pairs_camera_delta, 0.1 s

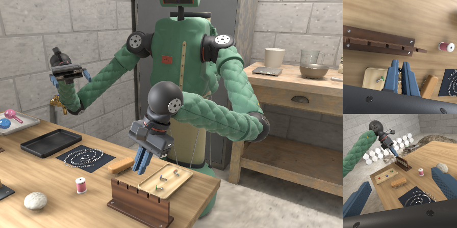R -375 -124 992, 53 49 -70, -85 25 -47, 110. L -87 147 705, -35 89 29, -79 -45 41, 8. Camera 513, 1 -93 -36

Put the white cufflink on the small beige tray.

R: position x=+0 y=+0 z=+0 rotation rx=+0.0 ry=+0.0 rz=+0.1 | L: position x=+34 y=-3 z=+33 rotation rx=-0.9 ry=-0.4 rz=-0.3 grip=-1
